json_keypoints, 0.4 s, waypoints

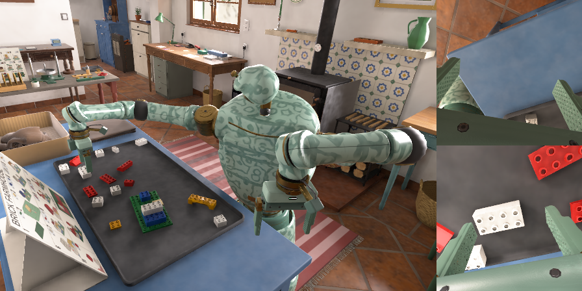R 471 -602 60, 0 0 -100, 43 90 0, 82. L 567 196 183, 1 0 -100, 53 -85 1, 110. Base. Camera 1105 281 664, -80 -39 -46, -46 89 4
{"right": {"points": [470.5, -602.6, 179.6, 448.9, -648.3, 59.4, 492.4, -556.2, 59.7]}, "left": {"points": [566.2, 196.6, 302.5, 602.2, 141.1, 183.1, 532.7, 250.9, 181.9]}, "base": [0.0, 0.0, 0.000]}

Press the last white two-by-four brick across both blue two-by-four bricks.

{"right": {"points": [467.2, -621.3, 169.5, 446.2, -667.9, 49.6, 489.4, -575.8, 49.4]}, "left": {"points": [566.1, 196.8, 302.5, 602.1, 141.3, 183.1, 532.6, 251.2, 181.9]}, "base": [0.0, -0.1, 0.000]}
